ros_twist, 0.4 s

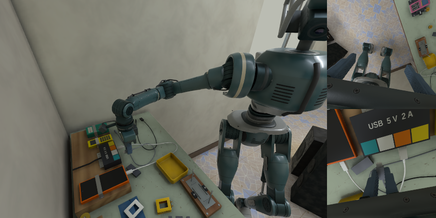R 243 -637 855, 1 -1 -100, -80 -60 0, 15. L 353 -4 1187, 0 0 -100, 0 -100 0, 110. Base. Camera 686 -413 1343, -85 -13 -51, -16 99 0

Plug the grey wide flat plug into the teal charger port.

right_twist: {linear: {x: 0.019, y: -0.011, z: -0.038}, angular: {x: 0.00, y: 0.00, z: 0.04}}
right_gripper: {position: 0.000}
left_twist: {linear: {x: 0.000, y: 0.000, z: 0.000}, angular: {x: 0.00, y: 0.00, z: 0.00}}
left_gripper: {position: 0.110}
cmd_vel: {linear: {x: 0.000, y: 0.000}, angular: {z: 0.000}}
